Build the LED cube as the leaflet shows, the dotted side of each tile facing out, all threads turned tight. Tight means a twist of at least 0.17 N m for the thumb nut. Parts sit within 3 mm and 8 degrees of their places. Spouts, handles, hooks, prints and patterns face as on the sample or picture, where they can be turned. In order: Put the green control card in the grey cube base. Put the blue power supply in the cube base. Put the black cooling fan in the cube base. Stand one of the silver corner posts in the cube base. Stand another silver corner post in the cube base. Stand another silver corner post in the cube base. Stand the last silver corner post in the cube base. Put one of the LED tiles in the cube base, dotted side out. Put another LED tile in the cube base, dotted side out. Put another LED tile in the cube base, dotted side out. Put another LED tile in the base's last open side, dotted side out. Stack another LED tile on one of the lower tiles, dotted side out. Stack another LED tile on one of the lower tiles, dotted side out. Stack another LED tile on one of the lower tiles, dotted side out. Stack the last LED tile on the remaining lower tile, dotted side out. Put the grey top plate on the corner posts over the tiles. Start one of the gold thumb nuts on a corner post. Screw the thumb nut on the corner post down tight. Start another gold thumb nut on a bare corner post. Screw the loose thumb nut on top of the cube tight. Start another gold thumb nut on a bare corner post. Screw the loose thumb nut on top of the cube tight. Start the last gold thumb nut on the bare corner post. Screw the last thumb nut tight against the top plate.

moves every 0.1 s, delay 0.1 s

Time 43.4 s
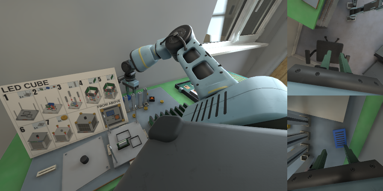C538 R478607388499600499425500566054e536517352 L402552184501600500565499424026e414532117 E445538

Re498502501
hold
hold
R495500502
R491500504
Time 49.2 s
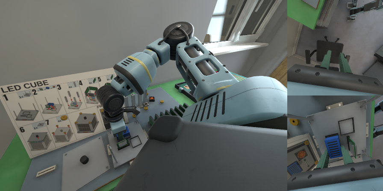C538 R474605312500600500543500410036e531516351 L402552184501600500565499424026e414532117 E445538

R500499500500500500500
hold
hold
R500502501
R500506501
R500507501
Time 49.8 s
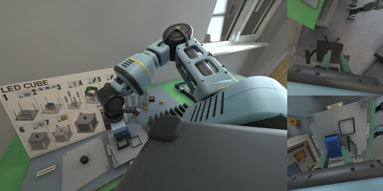C538 R474606312500600500543500410036e530516351 L402552184501600500565499424026e414532117 E445538

R500506500
R500505500
R500505500
hold
hold
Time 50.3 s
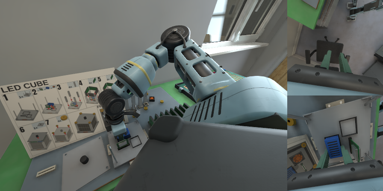C538 R474609313500600500543500410036e529517351 L402552184501600500565499424026e414532117 E445538

R501501500500500500510
hold
R500501500
hold
R500499500
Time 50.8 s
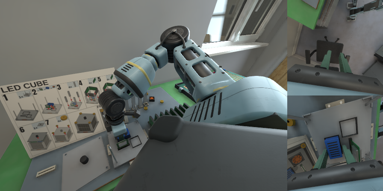C538 R474609313500600500543500410046e529518351 L402552184501600500565499424026e414532117 E445538

R500492500
R500482500
R500469500
R500458501
R501450503500503500500e520483496
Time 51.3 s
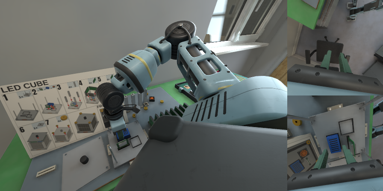C538 R474597313500600500543500410046e534512350 L402552184501600500565499424026e414532117 E445538

R504449508500506499510
R511455519501514497500
R518463530501523496500
R523473539501530494500
R526482544501534493500
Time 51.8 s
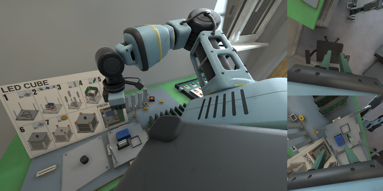C538 R480576322503600501518500402056e546506349 L402552184501600500565499424026e414532117 E445538

R527486546500535493500e530510503
R528488546499536493500
R528488545499536493500
R527488545498536494500
R526488545497536494500
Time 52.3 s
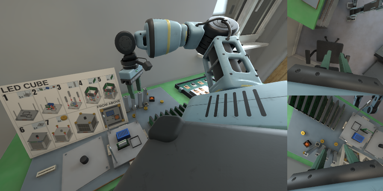C538 R496568348514599491449499414056e564512349 L402552184501600500565499424026e414532117 E445538

R526488545497536494500
R526488545496536495500
R526488544496536496500
R525492544495536496500
R523499544495536497500e503510503
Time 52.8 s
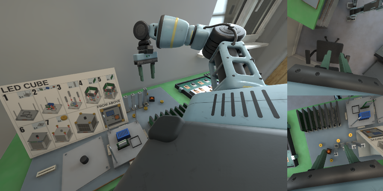C538 R509561372510596473407500465056e571516349 L402552184501600500565499424026e414532117 E445538

R520516539495531498500
R517532531496525499500
R510545519498515499500
R504551509500507499500
R501554503
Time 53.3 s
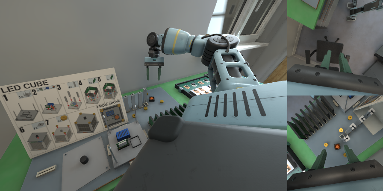C538 R516576385500594465400501502056e572523351 L402552184501600500565499424026e414532117 E445538

R500554500
R500552500
R500547500
R500535500
R500523500
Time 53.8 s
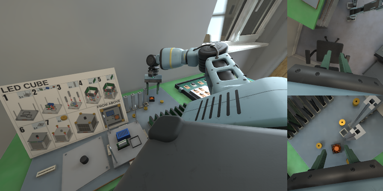C538 R517604385500594465400501502056e570531354 L402552184501600500565499424026e414532117 E445538

R499511500
hold
hold
hold
R500506499
R500512499
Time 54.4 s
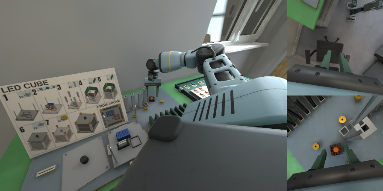C538 R516607385500594466400501502056e569531354 L402552184501600500565499424026e414532117 E445538

R500515498
R499513499
R500508499
hold
hold
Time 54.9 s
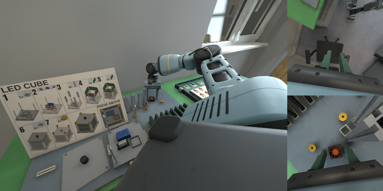C538 R516613384500594465400501502056e568533355 L402552184501600500565499424026e414532117 E445538

R500500500500500501460
R500500500500500501460
R500500500500500500460
R500500500500500500461
hold
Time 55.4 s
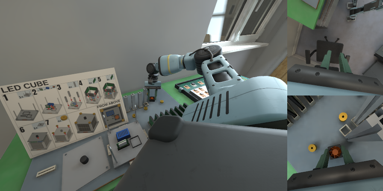C538 R516613384499594465400500502037e568533354 L402552184501600500565499424026e414532117 E445538

hold
R500492500
R500481500
R500467500
R500456500
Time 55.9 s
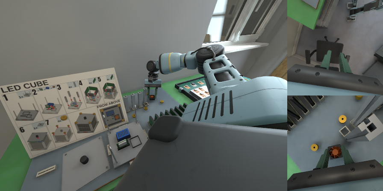C538 R516605384499594466400500503037e571531354 L402552184501600500565499424026e414532117 E445538

R500448500
R500446497500498499500
R498448489500491499500
R494454478500483500500
R491467464499474500500e500492498
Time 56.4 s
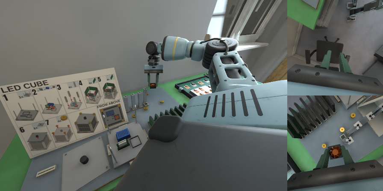C538 R515578380503594467401500490037e574524351 L402552184501600500565499424026e414532117 E445538

R488480454499467499500
R486490450500463500500
R485493449500461500500
R486495448499461500500
R485495448499461500500
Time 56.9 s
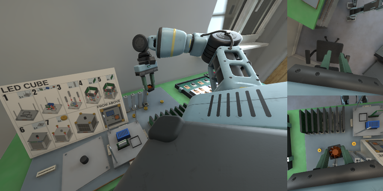C538 R508572354524594477429501430037e570518350 L402552184501600500565499424026e414532117 E445538

R484496449499462500500
R483495449499462500500
R483495449499461501500
R483496449499461501500e465480494
R483498449499461500500
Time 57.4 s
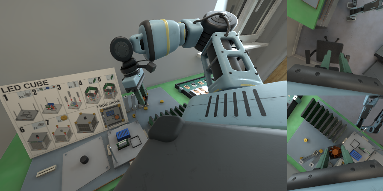C538 R500569328534594499492502400037e554505348 L402552184501600500565499424026e414532117 E445538

R482504450499462500500
R484518457499468500500
R488534466498475500500e458502496
R493548480498486501500e465524508
R497554492499495501500e473539516
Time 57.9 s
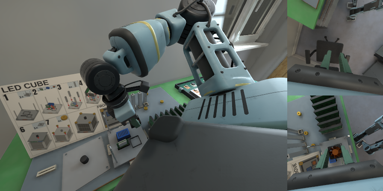C538 R493581309531594516543501410037e532503345 L402552184501600500565499424026e414532117 E445538

R499554498e479542516
R499550499e482540512
R500538499e489532509
R500525499e494522506
R500512500
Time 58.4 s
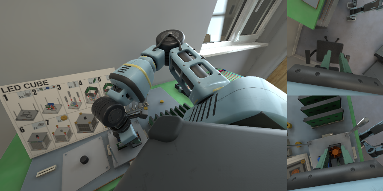C538 R493603308531594515543501410037e524522351 L402552184501600500565499424026e414532117 E445538

hold
hold
hold
R500503500
R500506501
R500506501
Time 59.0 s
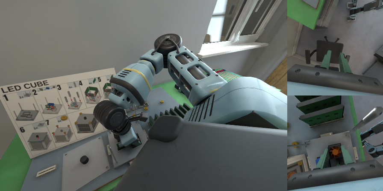C538 R493606308530594515543501410037e523523351 L402552184501600500565499424026e414533117 E445538

R500506500
R500506500
R500505500
R500503500
hold
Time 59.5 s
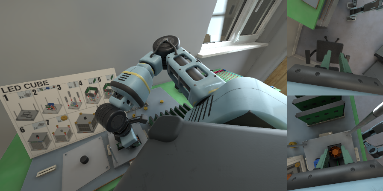C538 R493608308531594515543501410037e522524351 L402552184501600500565499424026e414533117 E445538

hold
R500502500500500500510
hold
R500501500
hold
R500497500
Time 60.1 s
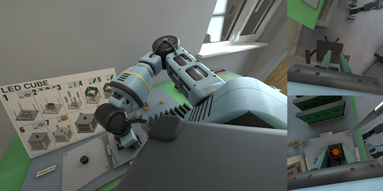C538 R493608308531594516543501410047e522524351 L402552184501600500565499424026e414533117 E445538

R500490500
R500478500
R500465500e513483499
R501455500e517480498
R501450501e518477496
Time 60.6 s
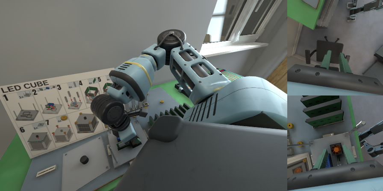C538 R493594308530594515543501410047e528517351 L402552184501600500565499424026e414532117 E445538

R500449506500500501500e522479497
R498452515499500502500
R497462528498500504489
R495476541497501506500
R493488549496501507500
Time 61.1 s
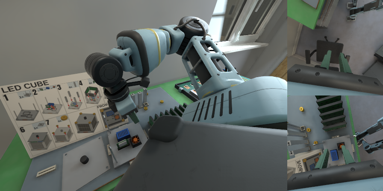C538 R492572319524596513543501410036e544512351 L402552184501600500565499424026e414532117 E445538

R493495551496501508500
R493498552497500508500e528520506
R493499552497500508500e523520505
R493501552497501508500
R492504552497501508500
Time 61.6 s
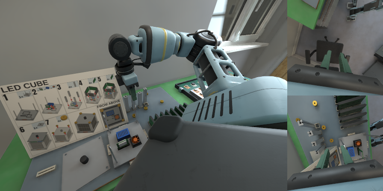C538 R488570343512599505542500409036e556520354 L402552184501600500565499424026e414532117 E445538

R493513547497500508500
R494523538498500507500
R496526526499500504500
R498523512500500502500
R499515504500500501500
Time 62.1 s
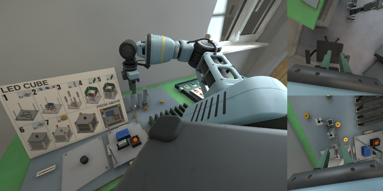C538 R486581363501600500542500409036e561527355 L402552184501600500565499424026e414532117 E445538

R500507500
R500502500
hold
hold
R500506500
R500514499
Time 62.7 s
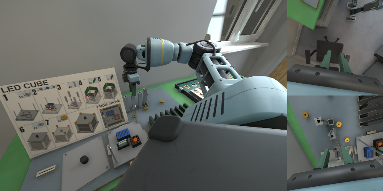C538 R485583363500600500542500409036e561528355 L402552184501600500565499424026e414532117 E445538

R500521499
R499524500
R499523500
R500518499
R500509499
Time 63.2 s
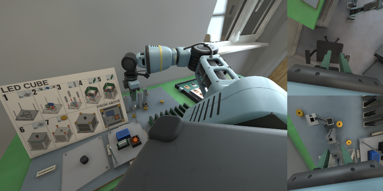C538 R485594363501600500542500409036e561530356 L402552184501600500565499424026e414532117 E445538

hold
hold
R500500500500500500464
hold
hold
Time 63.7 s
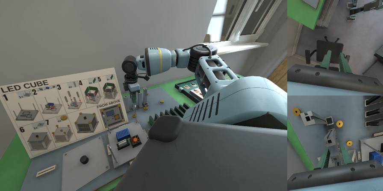C538 R485595363500600500542500409021e561531356 L402552184501600500565499424026e414532117 E445538

hold
hold
hold
R500491500e503502500
R500481499500499500500
R501469496500493500500
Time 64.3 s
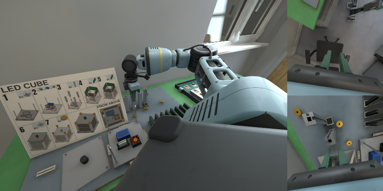C538 R485592363500600500542500409019e561531356 L402552184501600500565499424026e414532117 E445538

R501459490500485500500
R503458482500475500500
R504463476500466499500
R505467474500462499500
R505468473500461499500e500492498
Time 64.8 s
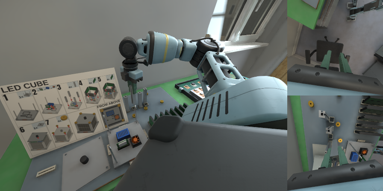C538 R487572353501600501580500440019e563524354 L402552184501600500565499424026e414532117 E445538

R505469473500461499500e499492498
R505469474500460499500e497491498
R505468474500460499500
R505469473500461499500
R504472474500463499500
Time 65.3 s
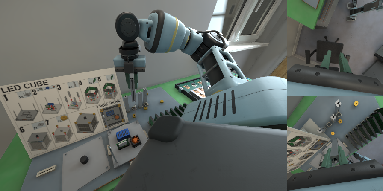C538 R490557340502600502600498502019e562520353 L402552184501600500565499424026e414532117 E445538

R504478477500467500500
R503493485500478500500
R501507493500489500500
R500509499500496500500
R500504500
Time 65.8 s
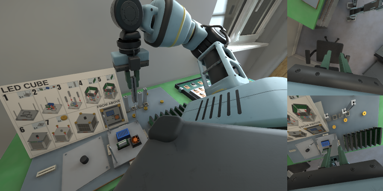C538 R491552332501600504590497543019e561517352 L402552184501600500565499424026e414532117 E445538

hold
hold
R500504500
R500507500
R500507500
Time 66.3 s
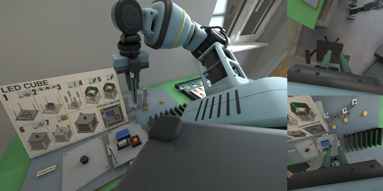C538 R491554332502600504590497543019e561518352 L402552184501600500565499424026e414532117 E445538

R499505500
R499505500
R500506500
R500507499
R500506499e499505502
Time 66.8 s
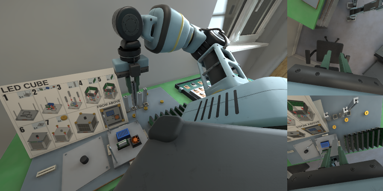C538 R491557332501600504590497543019e561519353 L402552184501600500565499424026e414532117 E445538

hold
R500501500
hold
hold
R500504500
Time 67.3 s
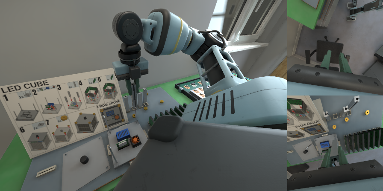C538 R491559332501600504590497543019e561520353 L402552184501600500565499424026e414532117 E445538

R500508500
R501512501499500500500
R501515502498500501500
R501521502498500501500
R500527501498500501500
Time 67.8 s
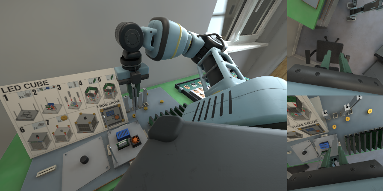C538 R491566332501600502590499543019e563523354 L402552184501600500565499424026e414532117 E445538

R500536500
R500542500499500500500
R500542500e501516503
R500537499499500501500e503517503
R500527499499500501500
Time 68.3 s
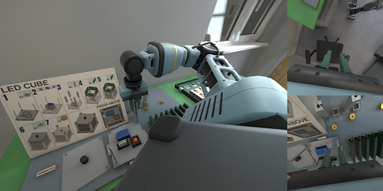C538 R491585332500600500590500543019e564529355 L402552184501600500565499424026e414532117 E445538

R500515499
R500507499499500500500
hold
hold
R500501499499500500513
hold
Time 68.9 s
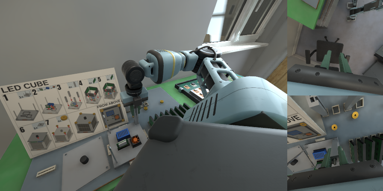C538 R491591332500600500590501543019e564532355 L402552184501600500565499424026e414532117 E445538

R500501500
hold
R500495500
R500487500
R500474501
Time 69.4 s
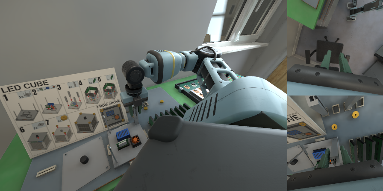C538 R491590332500600499590501543032e565532355 L402552184501600500565499424026e414532117 E445538

R500460501
R501460507501508500504
R502473519501523499500
R503488529500535499500
R504498533500539500500e508506499
